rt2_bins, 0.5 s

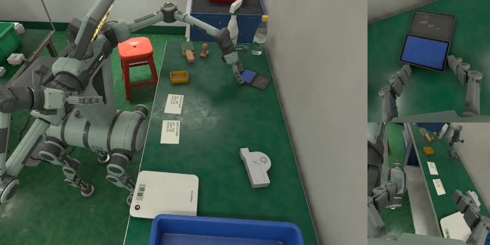R 237 -260 258, 40 72 -56, 91 -30 28, 116. L 747 285 17, 51 3 -86, 7 -100 0, 91. Camera 665 -781 812, -13 65 -75, 98 20 0

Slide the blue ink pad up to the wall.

0 128 128 128 128 128 128 0 156 104 128 129 127 195 55
